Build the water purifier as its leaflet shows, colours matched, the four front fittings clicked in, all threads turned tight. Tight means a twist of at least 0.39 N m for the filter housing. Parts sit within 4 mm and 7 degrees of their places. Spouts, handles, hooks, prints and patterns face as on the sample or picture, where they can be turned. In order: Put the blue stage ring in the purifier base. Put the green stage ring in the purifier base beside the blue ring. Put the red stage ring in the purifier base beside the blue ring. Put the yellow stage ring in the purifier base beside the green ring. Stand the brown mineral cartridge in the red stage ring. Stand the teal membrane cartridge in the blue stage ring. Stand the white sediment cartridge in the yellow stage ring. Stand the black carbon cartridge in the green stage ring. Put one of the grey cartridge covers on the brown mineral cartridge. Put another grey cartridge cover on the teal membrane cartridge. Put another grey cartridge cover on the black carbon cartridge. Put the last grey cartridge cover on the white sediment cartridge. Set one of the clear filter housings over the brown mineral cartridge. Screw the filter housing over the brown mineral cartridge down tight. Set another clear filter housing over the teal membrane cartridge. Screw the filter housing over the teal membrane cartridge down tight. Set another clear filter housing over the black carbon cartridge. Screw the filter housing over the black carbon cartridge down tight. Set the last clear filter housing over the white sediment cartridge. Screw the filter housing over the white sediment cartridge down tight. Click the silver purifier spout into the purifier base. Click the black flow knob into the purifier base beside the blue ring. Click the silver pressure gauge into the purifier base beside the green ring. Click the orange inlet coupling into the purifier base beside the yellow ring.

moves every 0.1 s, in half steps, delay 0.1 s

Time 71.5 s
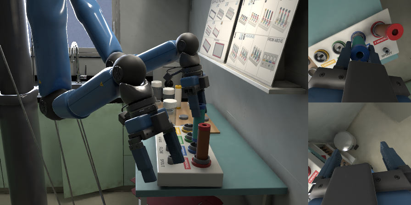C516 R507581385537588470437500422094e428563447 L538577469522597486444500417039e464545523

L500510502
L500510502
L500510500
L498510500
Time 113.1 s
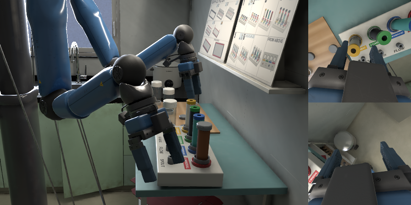C516 R507581385537588470437500422094e428563447 L539572512523597488448502415053e459553542

L503502604506494494500
L503502606506494496500
L501502606506494498500
L501502608508494500500
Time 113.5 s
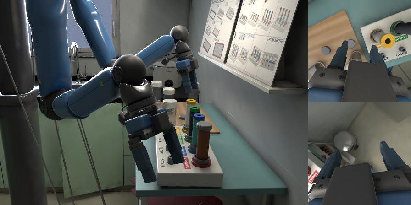C516 R507581385537588470437500422094e428563447 L540572536528596492452507413053e455556550

L501504608508494502500
L501504606506492504500
L501508604506492506500
L499518602508494508500
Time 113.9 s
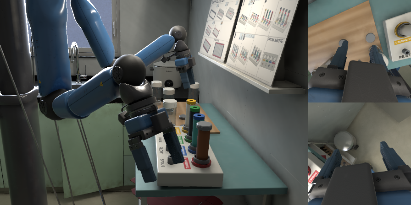C516 R507581385537588470437500422094e428563447 L540573560527596498456510411053e455556557

L496538592506494514500
L494562576503494520500
L493584546499494524500
L494596518497496524500
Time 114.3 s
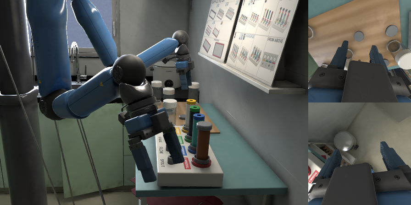C516 R507581385537588470437500422094e428563447 L539582580516599502459509409053e458554564

L496600502498498518500
L498594498498500510500
L498576498500500504500
L498556500500500502500
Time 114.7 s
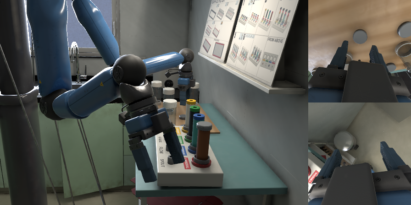C516 R507581385537588470437500422094e428563447 L539604583502600500460501409053e460553565

L498540498
L498524500500500502500
L498512500
hold
